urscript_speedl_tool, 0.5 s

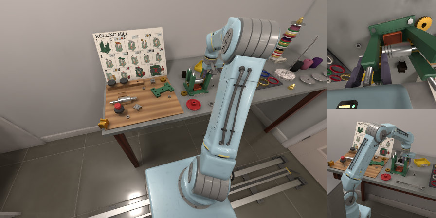R 246 451 617, 0 100 0, -97 0 -25, 36. Base. Camera 556, 0 78 63, 100 0 0

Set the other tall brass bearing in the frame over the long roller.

speedl(in_tool([-0.001, 0.005, -0.064, 0.00, 0.00, 0.00]), a=5)
rq_move(127)
set_base([0.000, 0.000, 0.000])
